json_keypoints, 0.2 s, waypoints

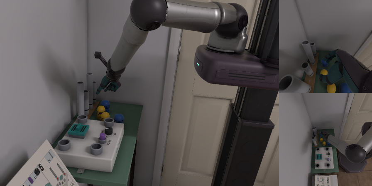R 555 -151 160, 55 -11 -83, -28 -96 -6, 49, tips 14 15 124, 23 78 125, 6 79 125, -10 40 65, -21 39 59. Base. Camera 295 868 584, 7 -92 -38, -99 -10 8
{"arm": {"points": [488.8, -137.1, 259.2, 564.4, -117.8, 161.7, 545.1, -183.6, 157.9], "thumb": [14.5, 14.8, 124.2], "index": [23.3, 78.3, 125.3], "middle": [6.3, 78.7, 125.0], "ring": [-9.7, 39.7, 65.4], "little": [-21.1, 38.8, 59.3]}, "base": [0.0, 0.0, 0.000]}

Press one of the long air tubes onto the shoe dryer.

{"arm": {"points": [490.9, -192.2, 254.4, 580.2, -171.5, 169.8, 568.4, -239.2, 168.6], "thumb": [14.5, 14.6, 124.2], "index": [23.3, 78.5, 125.4], "middle": [6.3, 78.8, 125.0], "little": [-20.9, 39.0, 58.6]}, "base": [0.1, 0.2, 0.000]}
